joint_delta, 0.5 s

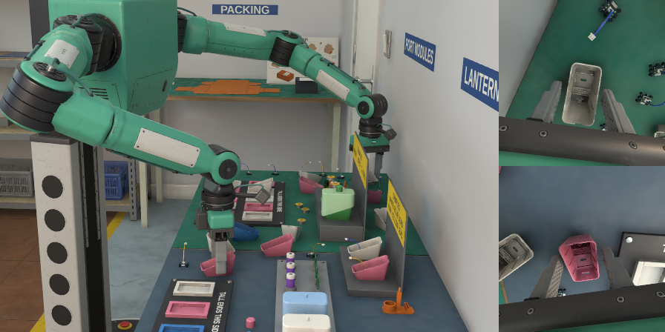R joints 74 70 -105 113 -108 65 20, 460 -379 826, 0 1 -100, 47 -88 -1, 53. L joints 79 45 -103 74 88 -68 -24, 668 365 827, 0 0 -100, -81 -58 0, 53. Torso joints 681. Base. Camera 890 -1567 1382, -28 92 -27, 96 30 1

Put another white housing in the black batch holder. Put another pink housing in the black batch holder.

R504504503505504506498483 L504503502505500495502482
